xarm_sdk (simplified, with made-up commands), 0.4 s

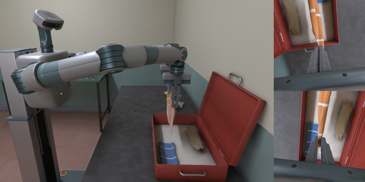R 753 -124 254, 0 2 -100, 100 1 0, 10. L 750 86 253, -1 -1 -100, -100 -1 1, 3. Base. Camera 615 -1025 625, -6 95 -31, 100 6 -1
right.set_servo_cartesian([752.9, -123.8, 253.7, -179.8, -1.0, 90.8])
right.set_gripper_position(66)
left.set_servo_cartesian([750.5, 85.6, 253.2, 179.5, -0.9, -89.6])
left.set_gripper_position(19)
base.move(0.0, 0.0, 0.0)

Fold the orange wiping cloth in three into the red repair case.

right.set_servo_cartesian([764.1, -123.6, 221.5, -180.1, -0.9, 90.8])
right.set_gripper_position(38)
left.set_servo_cartesian([761.2, 85.9, 220.9, 180.0, -0.8, -89.6])
left.set_gripper_position(0)
base.move(0.0, -0.1, 0.0)
